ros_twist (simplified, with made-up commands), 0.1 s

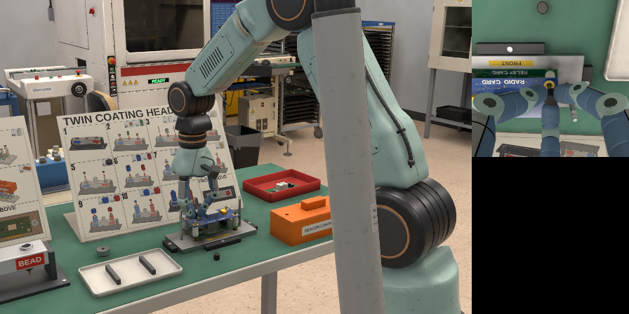R 446 -10 945, 0 0 -100, 70 71 0, 8, tips 0 -12 147, 11 6 146, -10 6 146. Base. Camera -362 715 1394, 66 -70 -29, -73 -69 0

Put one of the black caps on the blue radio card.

twist: {linear: {x: -0.001, y: -0.001, z: -0.020}, angular: {x: 0.00, y: 0.00, z: 0.00}}
gripper: {position: 0.000}
thumb: {thumb_x: 0.000, thumb_y: 0.000, thumb_z: 0.000}
index: {index_x: 0.000, index_y: 0.000, index_z: 0.000}
middle: {middle_x: 0.000, middle_y: 0.000, middle_z: 0.000}
cmd_vel: {linear: {x: 0.000, y: 0.000}, angular: {z: 0.00}}
